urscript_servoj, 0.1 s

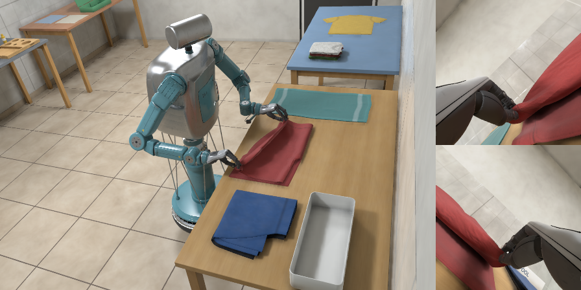R joints -32 18 13 124 17 3 5, 401 -337 861, 79 0 -62, 62 0 79, 0, tips 16 39 125, 21 54 127, 3 52 125. L joints 33 29 -72 108 -57 -70 92, 521 93 856, 78 0 -62, -62 0 -78, 1, tips 16 -36 125, 22 -52 126, 7 -53 126. Torso joints 282. Base. Camera 937 -1589 1971, -36 73 -58, 93 35 -13
servoj([-0.5657, 0.3172, 0.2302, 2.1723, 0.3026, 0.0563, 0.0843]) # right
rq_move(255) # right
set_thumb([0.016, 0.039, 0.125]) # right
set_index([0.021, 0.054, 0.127]) # right
set_middle([0.003, 0.052, 0.125]) # right
servoj([0.5713, 0.5117, -1.2572, 1.8794, -1.0030, -1.2181, 1.6084]) # left
rq_move(251) # left
set_thumb([0.016, -0.036, 0.125]) # left
set_index([0.022, -0.052, 0.126]) # left
set_middle([0.007, -0.053, 0.126]) # left
set_torso([0.282])
set_base([0.000, 0.000, 0.0000])

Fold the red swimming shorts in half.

servoj([-0.5542, 0.3202, 0.2397, 2.1964, 0.3059, 0.0106, 0.0872]) # right
set_thumb([0.019, 0.074, 0.107]) # right
set_index([0.018, 0.028, 0.114]) # right
set_middle([0.005, 0.041, 0.119]) # right
servoj([0.5764, 0.5116, -1.2526, 1.8831, -0.9946, -1.2179, 1.6000]) # left
rq_move(255) # left
set_thumb([0.019, -0.073, 0.107]) # left
set_index([0.018, -0.026, 0.113]) # left
set_middle([0.005, -0.040, 0.119]) # left
